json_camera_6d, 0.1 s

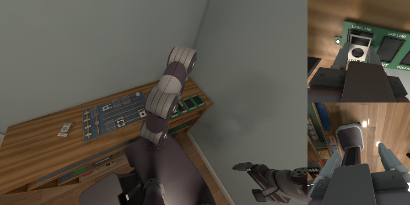R 401 331 439, 0 55 83, 52 71 -47, 94. L 147 48 811, 0 55 83, 92 -33 22, 47. Base. Head 59 56. Camera 741, 0 -55 -83
{"right": {"position": [0.401, 0.331, 0.439], "rotation": [0.854, -0.432, 0.289, 0.520, 0.711, -0.474], "gripper": 0.094}, "left": {"position": [0.147, 0.048, 0.811], "rotation": [-0.399, -0.763, 0.508, 0.917, -0.332, 0.223], "gripper": 0.047}, "base": [0.000, 0.000, 0.000], "head": [1.024, 0.983]}

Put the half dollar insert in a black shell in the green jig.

{"right": {"position": [0.401, 0.331, 0.439], "rotation": [0.854, -0.433, 0.288, 0.519, 0.711, -0.474], "gripper": 0.094}, "left": {"position": [0.147, 0.049, 0.813], "rotation": [-0.399, -0.763, 0.508, 0.917, -0.331, 0.222], "gripper": 0.044}, "base": [0.000, 0.000, 0.000], "head": [1.023, 0.983]}
